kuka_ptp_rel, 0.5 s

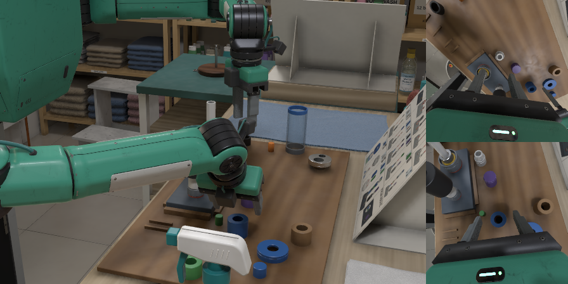R joints 68 45 -76 92 -79 64 -51, 627 -155 80, 1 57 -82, 100 -1 0, 70. L joints 90 25 -87 96 90 -93 -67, 586 57 179, 0 1 -100, 67 -74 0, 52. Torso joints 691. Base. Camera 860 -1105 619, -26 88 -39, 96 29 1

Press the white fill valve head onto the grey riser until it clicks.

R: PTP_REL {A1 -0.05, A2 0.00, A3 0.00, A4 -0.02, A5 -0.02, A6 -0.03, A7 -0.04}
L: PTP_REL {A1 -7.03, A2 -0.74, A3 -2.68, A4 -3.16, A5 -6.44, A6 5.49, A7 -32.21}
